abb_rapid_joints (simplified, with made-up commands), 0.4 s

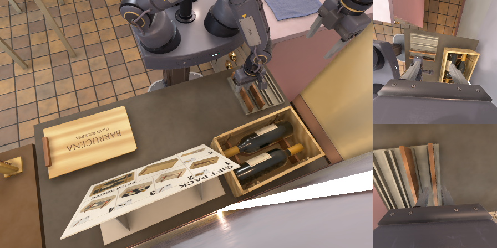R joints -54 66 -9 96 -10 34 58, 336 131 851, 0 0 -100, 1 -100 0, 32. L joints -39 12 -38 93 -13 78 98, 422 250 1156, 0 0 -100, 100 7 0, 76. Torso joints 569. Base. Camera 721 -296 1625, -36 17 -92, 34 94 4
T_ROB_R: MoveAbsJ [-53.8,65.9,-8.5,96.5,-9.8,33.7,57.8], v10, fine, tool0;
T_ROB_R: g_MoveTo 31.7;
T_ROB_L: MoveAbsJ [-39.0,12.3,-38.0,93.3,-12.8,77.8,98.3], v10, fine, tool0;
T_ROB_L: g_MoveTo 75.9;
Set_torso [569.0];
Set_base [0.0,0.0,0.0];

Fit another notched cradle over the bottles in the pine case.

T_ROB_R: MoveAbsJ [-53.7,66.7,-8.6,96.3,-9.9,33.0,57.8], v20, fine, tool0;
Set_base [0.0,0.1,0.0];
